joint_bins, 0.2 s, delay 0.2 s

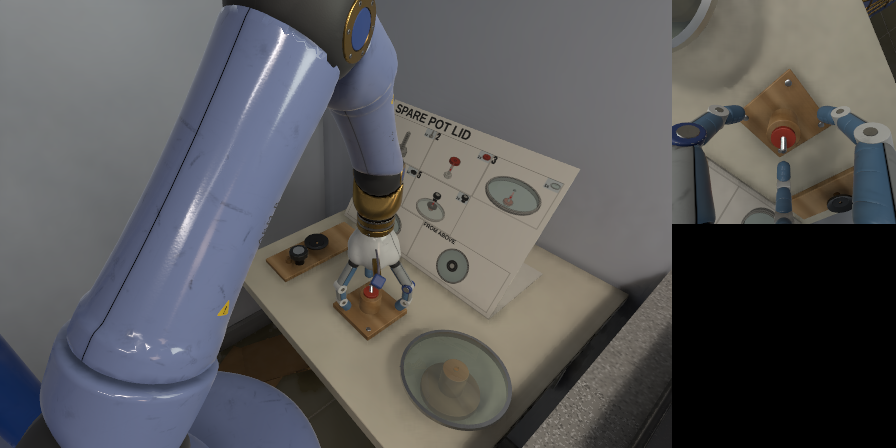R joints -25 34 14 110 -13 38 -79, 413 262 870, 0 0 -100, -60 80 0, 91, tips 0 -56 145, 45 24 147, -46 26 148. Torso joints 537. Base. Camera 167 -171 1398, 30 74 -60, 92 -38 0

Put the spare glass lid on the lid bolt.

128 128 128 128 128 128 128 255 128 126 127 130 129 126 123 130 124 128 128 128 128
